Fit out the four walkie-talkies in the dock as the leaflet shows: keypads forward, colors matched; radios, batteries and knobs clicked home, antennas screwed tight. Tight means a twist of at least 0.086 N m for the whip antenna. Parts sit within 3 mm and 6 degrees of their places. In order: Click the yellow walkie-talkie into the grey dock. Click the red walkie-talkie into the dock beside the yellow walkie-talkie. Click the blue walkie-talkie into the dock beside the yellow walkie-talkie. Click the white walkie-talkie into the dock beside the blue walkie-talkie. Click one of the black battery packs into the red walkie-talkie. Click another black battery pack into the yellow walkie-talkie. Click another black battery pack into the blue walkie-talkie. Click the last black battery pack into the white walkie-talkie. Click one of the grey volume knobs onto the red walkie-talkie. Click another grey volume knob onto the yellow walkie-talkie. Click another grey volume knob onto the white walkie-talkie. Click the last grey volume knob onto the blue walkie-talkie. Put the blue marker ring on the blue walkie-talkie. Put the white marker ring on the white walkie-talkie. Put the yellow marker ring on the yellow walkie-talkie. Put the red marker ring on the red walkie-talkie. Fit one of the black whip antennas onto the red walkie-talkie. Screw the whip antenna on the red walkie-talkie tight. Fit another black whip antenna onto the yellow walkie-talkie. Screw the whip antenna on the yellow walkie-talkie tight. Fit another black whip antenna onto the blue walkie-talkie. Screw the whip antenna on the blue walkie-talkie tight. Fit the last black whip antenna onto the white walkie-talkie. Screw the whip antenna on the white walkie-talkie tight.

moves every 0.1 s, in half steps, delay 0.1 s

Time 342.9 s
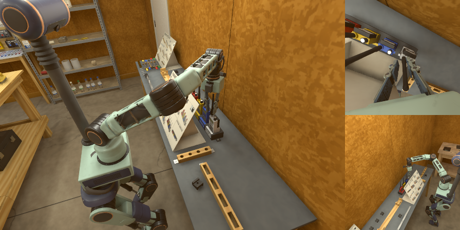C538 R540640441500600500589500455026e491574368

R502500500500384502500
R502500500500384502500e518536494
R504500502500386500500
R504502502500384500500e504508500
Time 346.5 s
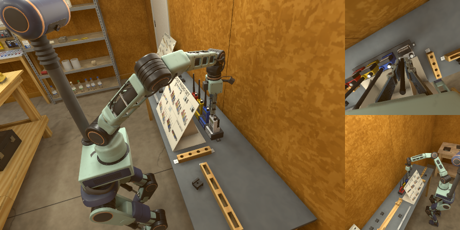C538 R541641442501600500497500400013e480556379

R490500508500618504500e506506500
R492500508500620502500e504502502
R492500508500620502500e502502502
R494500508500618502500e504504500
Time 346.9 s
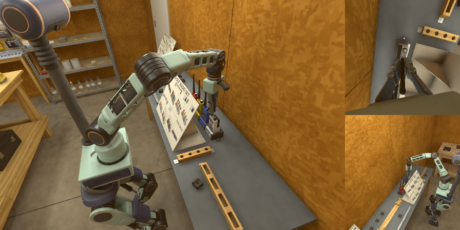C538 R541641442501600500416501446013e480557380

R496500506502616502500e498498506
R496500506502610502500
R496500506500570500500
R496500506500528500500
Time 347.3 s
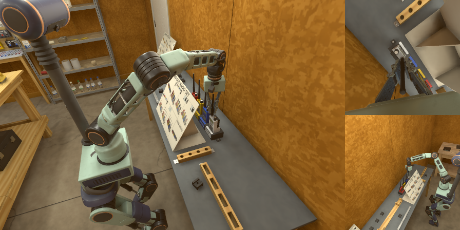C538 R542641442500600500401500516013e479556381

hold
hold
R496500506502500502513
hold
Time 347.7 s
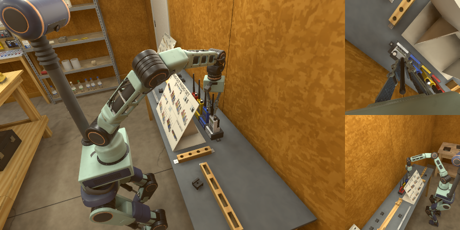C538 R542641442500600500404500528013e479555382

hold
R498500502500502500500
R500500498500494500500
R500500500500452500500
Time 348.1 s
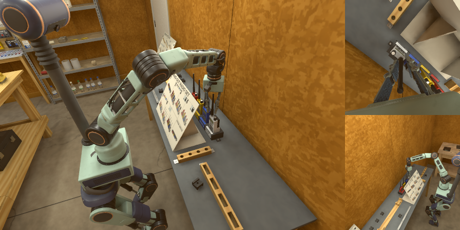C538 R541641443500600501404500527026e479556382

R498500502500408500500
R498500502500388500500
R496500500502384500500
R496500500502384502500
